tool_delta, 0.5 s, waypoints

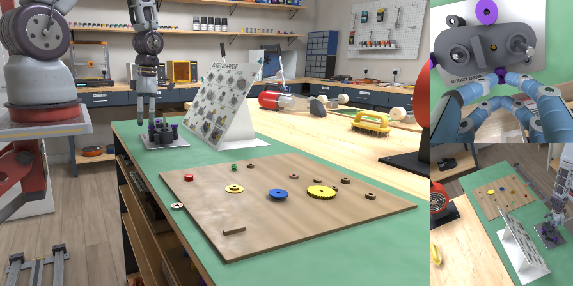R -230 211 1021, -8 100 -4, 18 -3 -98, 8, tips 17 -11 147, 18 12 148, -18 5 146, -18 -5 146. Base. Camera 289, 0 27 96, 100 0 0

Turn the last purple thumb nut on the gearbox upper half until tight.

R511485502511496628492t501522489i500470484m500474484r500525485
